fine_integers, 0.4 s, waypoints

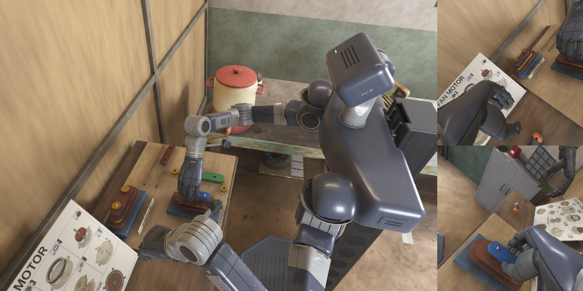R 436 61 112, -1 3 -100, -6 100 3, 18, tips 15 31 124, 22 65 125, 4 64 125, -12 63 122, -27 62 109. L 438 334 215, -1 -1 -100, -94 33 0, 40, tips 15 -19 124, 21 -74 126, 4 -74 126, -12 -75 122, -27 -76 110. Base. Camera 269 640 912, 12 -72 -69, -98 -20 4
43571,6145,11206,964,-31289,-499,1790,1497,3125,12353,2166,6454,12507,404,6377,12451,-1248,6259,12165,-2742,6207,10940,43842,33359,21511,18092,-25579,16,3957,1543,-1911,12439,2059,-7350,12572,379,-7386,12561,-1234,-7453,12214,-2728,-7629,10955,0,0,0

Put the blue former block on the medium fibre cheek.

43583,6135,10946,960,-31295,-511,320,1516,6163,10971,2055,4581,11815,399,5460,12085,-1245,5671,12025,-2723,6256,10942,43838,33366,21510,18092,-25580,16,4001,1552,-1859,12443,2052,-7427,12574,372,-7364,12560,-1231,-7458,12210,-2716,-7627,10957,0,-6,5
